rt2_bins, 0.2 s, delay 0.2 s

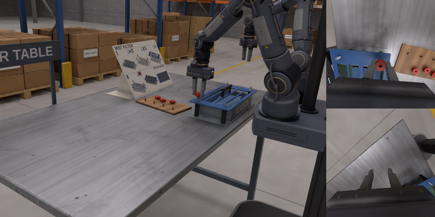R 390 -414 193, 0 0 -100, -82 57 0, 39. L 402 201 114, 0 0 -100, 100 0 0, 28. Base. Camera -144 1409 491, 49 -81 -33, -85 -53 5

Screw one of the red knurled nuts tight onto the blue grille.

0 128 128 128 128 128 128 165 128 128 126 128 128 128 253 128 128 128
